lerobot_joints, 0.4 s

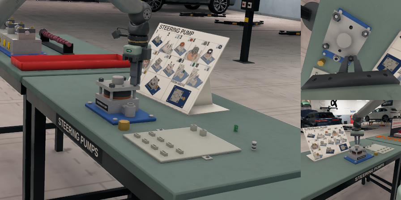R joints 16 35 22 90 -15 58 -112, 602 -4 108, 0 0 -100, 84 54 0, 16. Torso joints 516. Base. Camera -182 -1392 460, 50 83 -25, 86 -50 7
{"j1.pos": 16.1, "j2.pos": 34.9, "j3.pos": 22.5, "j4.pos": 89.9, "j5.pos": -15.0, "j6.pos": 58.1, "j7.pos": -111.8, "grip.pos": 14, "t1.pos": 516.4, "forward.pos": 0.0, "left.pos": 0.0, "turn_left.pos": 0.0}

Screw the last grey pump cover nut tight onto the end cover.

{"j1.pos": 7.7, "j2.pos": 33.4, "j3.pos": 10.3, "j4.pos": 90.2, "j5.pos": -6.9, "j6.pos": 57.0, "j7.pos": -64.3, "grip.pos": 0, "t1.pos": 516.3, "forward.pos": 0.0, "left.pos": 0.1, "turn_left.pos": 0.0}
